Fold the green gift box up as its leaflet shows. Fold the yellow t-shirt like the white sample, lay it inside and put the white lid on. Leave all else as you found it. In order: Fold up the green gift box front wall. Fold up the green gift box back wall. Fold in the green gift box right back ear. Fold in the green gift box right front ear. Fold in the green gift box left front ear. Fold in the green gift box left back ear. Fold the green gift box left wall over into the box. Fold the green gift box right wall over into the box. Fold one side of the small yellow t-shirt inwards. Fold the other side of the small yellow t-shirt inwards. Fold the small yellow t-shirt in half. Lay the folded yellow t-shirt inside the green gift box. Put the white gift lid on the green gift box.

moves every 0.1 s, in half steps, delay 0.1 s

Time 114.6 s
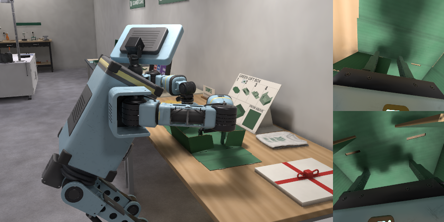C516 R553652621496599513405500467110e552590538 L525644674500600499595501531050e477588733

L471476526
L481466513
L492458503
L500442500
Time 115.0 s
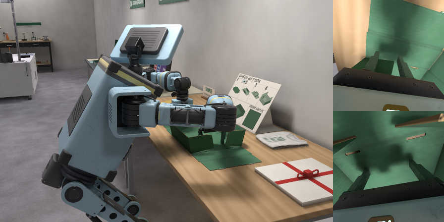C516 R553652621496599513405500467110e552590538 L519637678500600500595500531050e470584738

L502430499
L511436502
L527450509
L547470519e514478491
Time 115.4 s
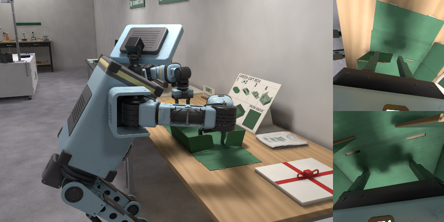C516 R553652621496599513405500467110e552590538 L521624679500600500595501531050e470579737

L564488528
L571498531
L574502532
L576502534501500497500
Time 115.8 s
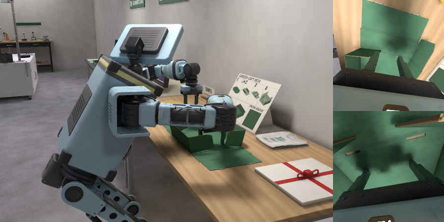C516 R553652621496599513405500467110e552590538 L534621684499600499595501531050e475577734

L578502533
L578502533
L576504534e536494470
L576504534
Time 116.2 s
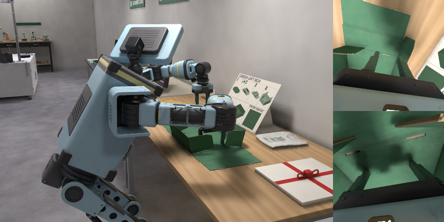C516 R553652621496599513405500467110e552590538 L550621691499600499595501531050e483577728

L574506532
L561520526
L546536519
L528558511
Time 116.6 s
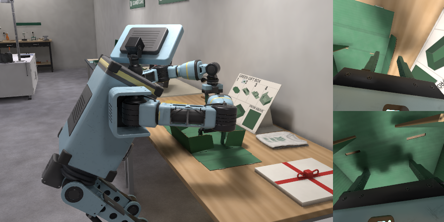C516 R553652621496599513405500467110e552590538 L565624697499600499595501531050e492579719

L513572506
L505574502e501528502
L503566503
L503552501
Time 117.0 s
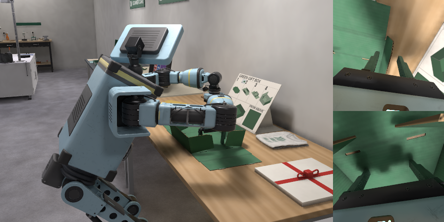C516 R553652621496599513405500467110e552590538 L566639698499600499595501531050e493585719

L503540501
L503520501
L503508501
hold
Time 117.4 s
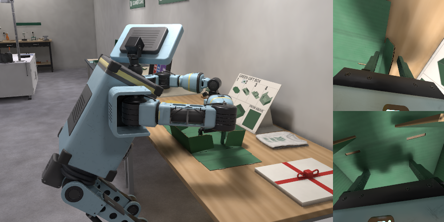C516 R553652621496599513405500467110e552590538 L566644698500600499595501531050e493588719

hold
L487502499
L470502498
L459502498
L457502493
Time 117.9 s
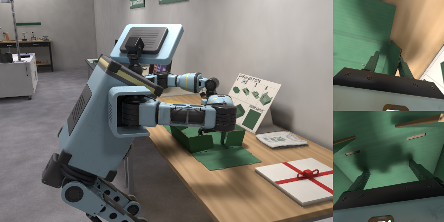C516 R553652621496599513405500467110e552590538 L562644697500600500595500531050e490588722

L457504488
L460504483e476496522
L462506478e479494518
L466506472
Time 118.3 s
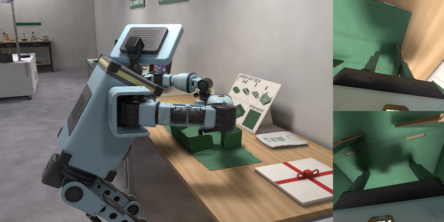C516 R553652621496599513405500467110e552590538 L552644694501600500595500531051e483588728

L470504466
L475504462
L481504456
L486502452
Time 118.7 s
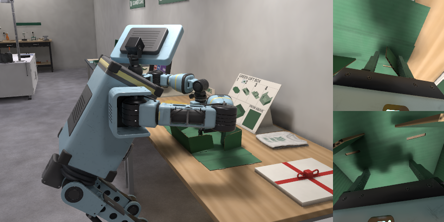C516 R553652621496599513405500467110e552590538 L546644687500600500595500532051e481588730

L496502448
L504502447
L510502452
L514502458
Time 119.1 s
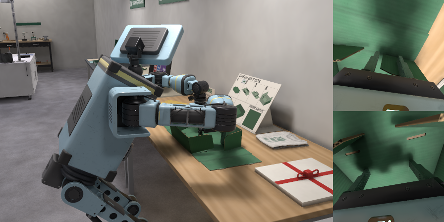C516 R553652621496599513405500467110e552590538 L544644675500600500595500532050e485588727

L520502463e526494473
L525502465
L531502469
L531502474
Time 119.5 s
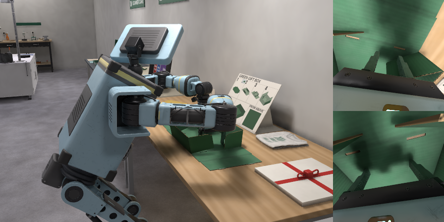C516 R553652621496599513405500467110e552590538 L549644666500600500595500532050e493588719

L522502485
L509502497
hold
hold
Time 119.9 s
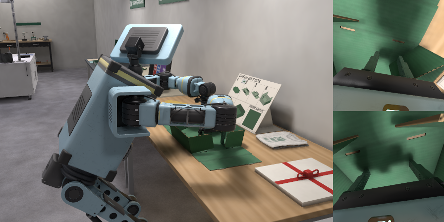C516 R553652621496599513405500467110e552590538 L552644664500600500595500531050e495588716

hold
hold
hold
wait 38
L492502507
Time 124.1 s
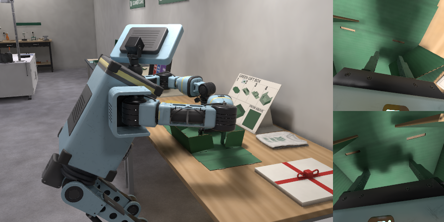C516 R553652621496599513405500467110e552590538 L552644664500600500595500531050e495588716

L483502517
L475502531
L473502542
L478504549
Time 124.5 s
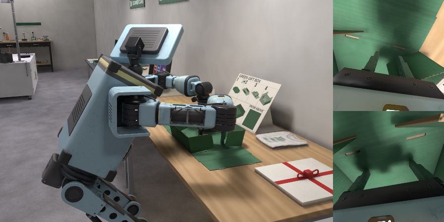C516 R553652621496599513405500467110e552590538 L547644669500600500595500531050e491588720

L485504551
L492502554e473492525
L501500555
L510488550
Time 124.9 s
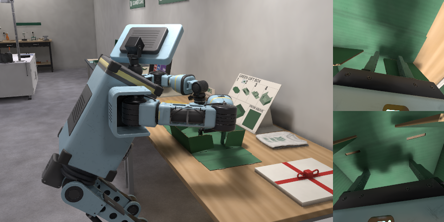C516 R553652621496599513405500467110e552590538 L544644680500600500595500531050e484588728

L513474540500498500500
L511466524500492500500
L507462508501486502500
L507448502501478502500
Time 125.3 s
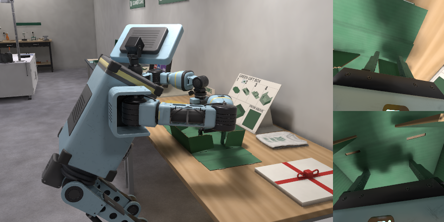C516 R553652621496599513405500467110e552590538 L546638687500600499594500535050e481585730

L505438502500472500540
L502444506500470500540
L499458509500470500540e496474501
L492478512498470501538e486482509
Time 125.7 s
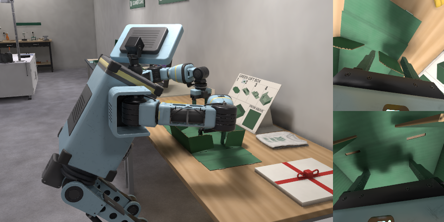C516 R553652621496599513405500467110e552590538 L546626688500600500584500554079e481580730

L486492514498470501500
L484502514498468501500
L482506515498468501500
L482508515499470503500
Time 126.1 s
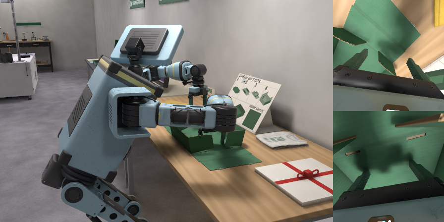C516 R553652621496599513405500467110e552590538 L542624691500600499569501572110e478578732

L482506515499470503500
L482506515498470501500
L483506517498470501500
L481508518498470501500
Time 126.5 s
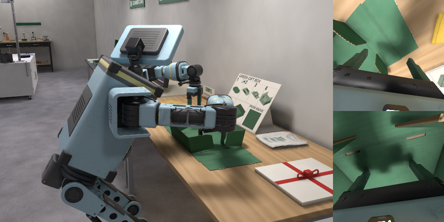C516 R553652621496599513405500467110e552590538 L538625694500600498550502586110e473579735

L482508515498470501500
L482506515498470501500e473498514
L482506515498470501500e476494511
L482506515498470501500
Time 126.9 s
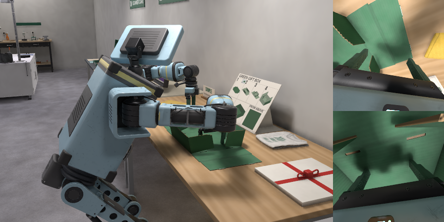C516 R553652621496599513405500467110e552590538 L533626697501600497529503596110e468580739

L482508515498470501500
R500532500 L480508516499472503500
L483508517499472503500
L486520514498470501500
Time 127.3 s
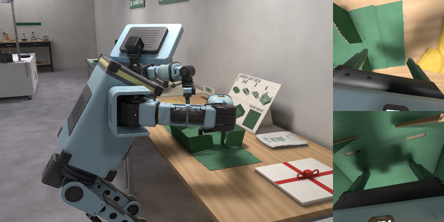C516 R553652621496599513405500467110e552590538 L528627701501600496504504600110e461580742

R500530500 L491534510498470501500
L496552506499472503500
L501564502501474502500
L501568502500476500500
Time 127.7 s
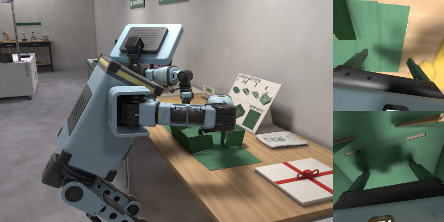C516 R553652621496599513405500467110e552590538 L526635702501600495484505599110e458583743

L503562501500480500500e500520500
L503550501498484501500e502512499
L503534501498488501500
L503518501
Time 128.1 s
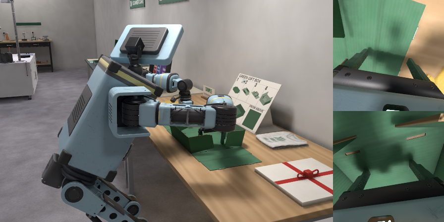C516 R553652621496599513405500467110e552590538 L526648702502600495469505595110e458588743

hold
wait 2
L503504501
L503510501
L504512500
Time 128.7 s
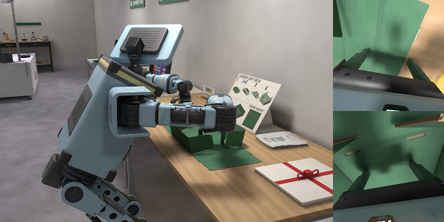C516 R553652621496599513405500467110e552590538 L526649702502600495469505595110e458588743

L504510500
L503508501
hold
L503504501
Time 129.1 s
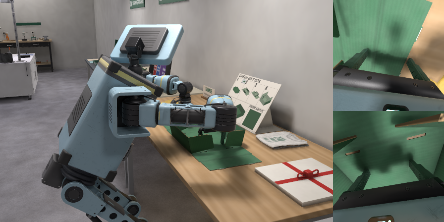C516 R553652621496599513405500467110e552590538 L526651702502600495469505595110e458589743

L503506501
hold
L503502501
hold
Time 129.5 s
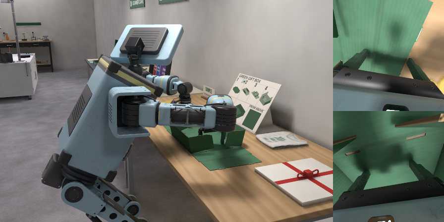C516 R553652621496599513405500467110e552590538 L526651702502600495469505595110e458589743

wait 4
L503502497
L504502494
L505502492
L506502493
L506502493500500500500
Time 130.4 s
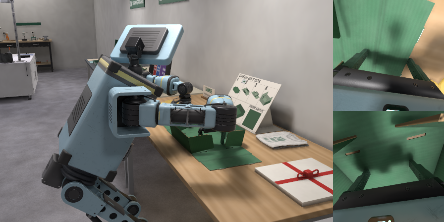C516 R553652621496599513405500467110e552590538 L527651701502600495468505595110e459590742

L505502492
hold
hold
L505498492
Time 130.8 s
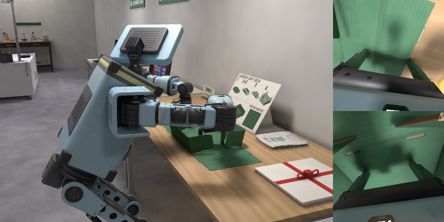C516 R553652621496599512405500467110e552590538 L527651701502600497468504595110e460590742

L505494492
L505488492
L505482492
L507476489
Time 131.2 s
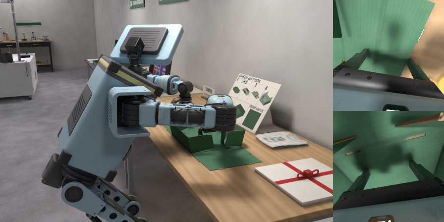C516 R553652621496599512405500467110e552590538 L527649701502600497468504595110e460589742

L506472487
L508470486
L509468484
L508466482
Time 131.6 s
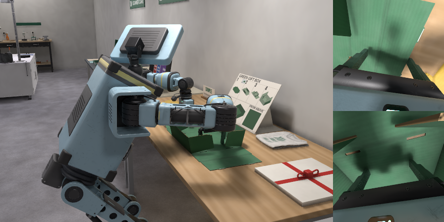C516 R553652621496599512405500467110e552590538 L527642700502600497468503595110e461586742

L510466481
L510470481
L510474481
L508486486
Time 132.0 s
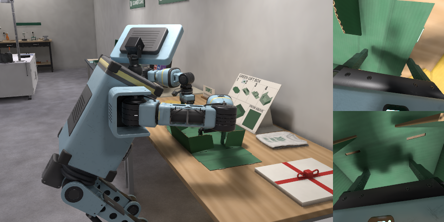C516 R553652621496599513405500467110e552590538 L528635697502600497468504595110e462584741

hold
hold
hold
L498504511498500501460
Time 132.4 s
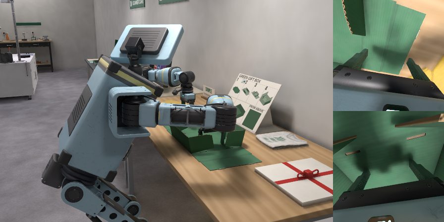C516 R553652621496599513405500467110e552590538 L528634696502600496468505595110e463584741

L494510524498500501460
L490516536498500501460e472500510
L488518543497500499460
L485520546497498499473
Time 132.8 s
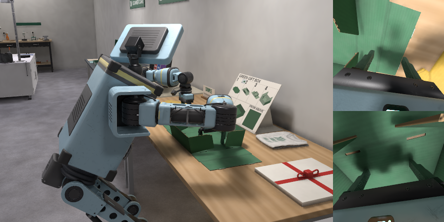C516 R553652621496599513405500467110e552590538 L526636702502600494469506595070e459584743

L486524543
L493530533498500501500
L496538518
L500542506
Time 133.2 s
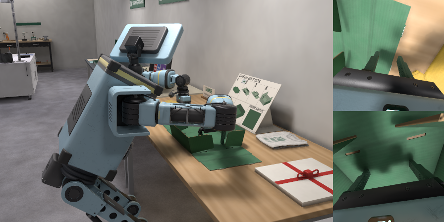C516 R553652621496599513405500467110e552590538 L523642710502600493468508594050e452586745

L502542499
L503534497
L504524499
L504516500
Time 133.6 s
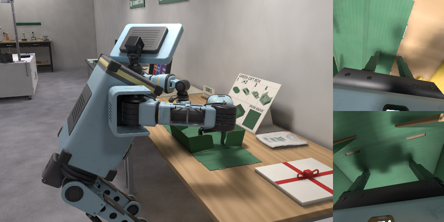C516 R553652621496599513405500467110e552590538 L523650709502600493468507594050e452589745

L502510499
L502506499
L503504501
hold
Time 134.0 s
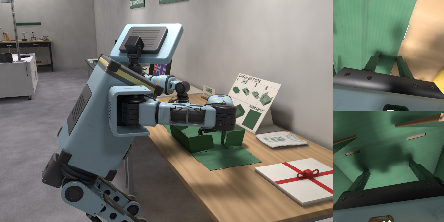C516 R553652621496599513405500467110e552590538 L523651709502600493468507594050e452590745

hold
L504502499
L506502493
L505502492
L505502492
L505502492
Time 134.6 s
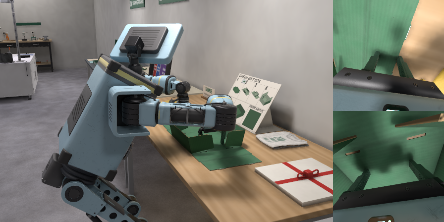C516 R553652621496599513405500467110e552590538 L524651708502600493468507594051e453590744

R500532500 L507502489
R500530500
hold
hold
L505498492
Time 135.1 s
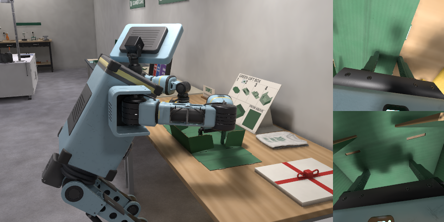C516 R553652621496599512405500467110e552590538 L524651708502600494468506594051e454590744

L505496490
L507492489
L507488489e503488501
L507484489
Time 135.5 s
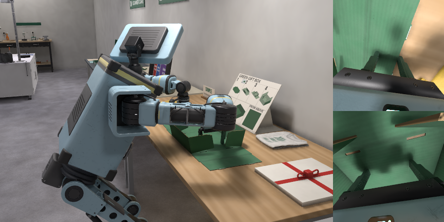C516 R553652621496599512405500467110e552590538 L524650708502600494468506594052e454590744

L506482487
L508482486
L508486486
L508492486
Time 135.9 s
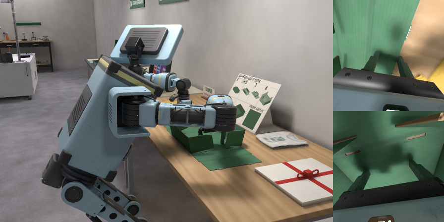C516 R553652621496599512405500467110e552590538 L524646708502600495468506594052e454588744

hold
hold
hold
L508494486
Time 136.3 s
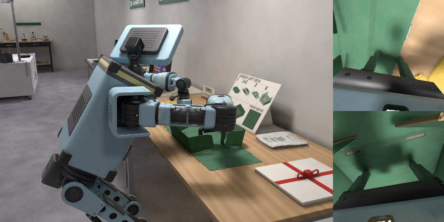C516 R553652621496599512405500467110e552590538 L524645707502600495468506594052e454587744

L509486484
L508482482
L510482481
L509484479
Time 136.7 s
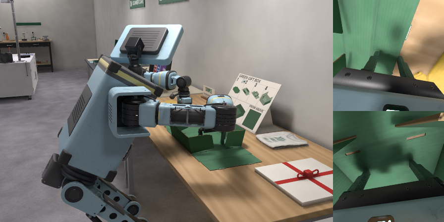C516 R553652621496599512405500467110e552590538 L525642706501600495468505595052e455586744

L509484479
L511486479
L511488479
hold
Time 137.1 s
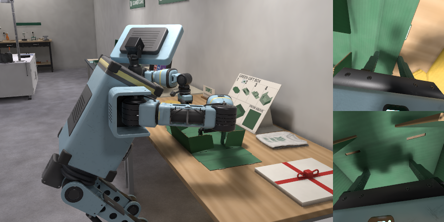C516 R553652621496599513405500467110e552590538 L525638704501600495468505594052e457585744

hold
hold
L507498485
L509492479
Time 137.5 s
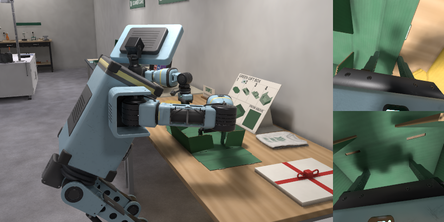C516 R553652621496599513405500467110e552590538 L526636703502600495468506594051e458584743

L511492479
L511494479
L511494479
L511496477
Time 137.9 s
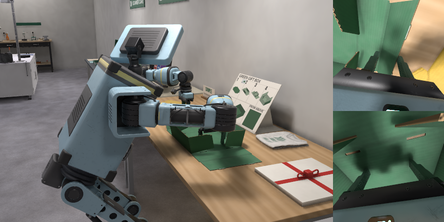C516 R553652621496599513405500467110e552590538 L527633700502600495468506594051e460583742

L512500474
L513504472
L514508469
L514512469
